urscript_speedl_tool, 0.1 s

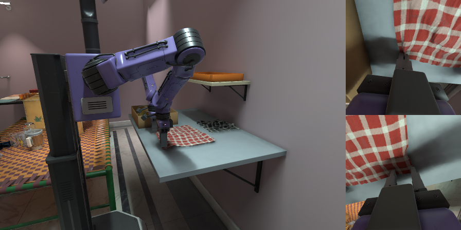R -49 367 843, 1 100 0, 20 0 -98, 41. L -115 377 1050, 0 100 0, 28 0 -96, 3. Base. Camera 1191, 0 26 97, 100 1 0

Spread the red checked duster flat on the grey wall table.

speedl(in_tool([0.000, -0.003, 0.014, 0.00, 0.00, 0.00]), a=5) # right
rq_move(145) # right
speedl(in_tool([0.000, 0.000, 0.000, 0.00, 0.00, 0.00]), a=5) # left
rq_move(255) # left
set_base([0.000, 0.000, 0.00])
